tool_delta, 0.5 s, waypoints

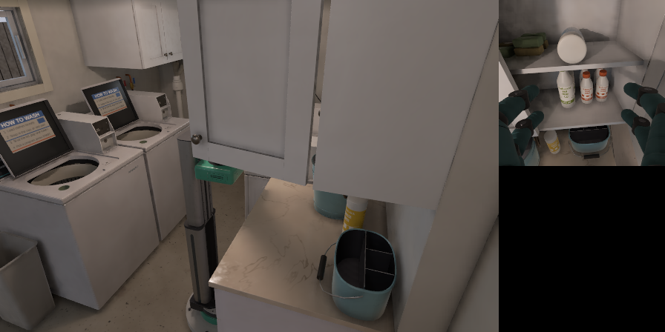R 69 105 973, 89 26 -38, -40 2 -92, 100, tips 19 -58 146, 18 58 146, -18 58 147, -18 -58 147. Camera 909, 0 45 89, 100 1 0

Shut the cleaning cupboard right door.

R428542317477473510501t500499500i500500500m500500500r500500500
